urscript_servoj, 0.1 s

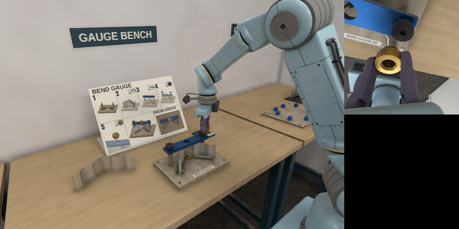R joints -33 22 -34 107 -3 65 124, 507 53 151, -1 0 -100, 50 -86 -1, 32. Torso joints 475. Camera -10 550 492, 77 -51 -39, -56 -83 -3
servoj([-0.5798, 0.3891, -0.5978, 1.8754, -0.0467, 1.1351, 2.1700])
rq_move(141)
set_torso([0.475])

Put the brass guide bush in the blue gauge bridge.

servoj([-0.5624, 0.4214, -0.4863, 1.8097, -0.0839, 1.1463, 1.9162])
rq_move(255)
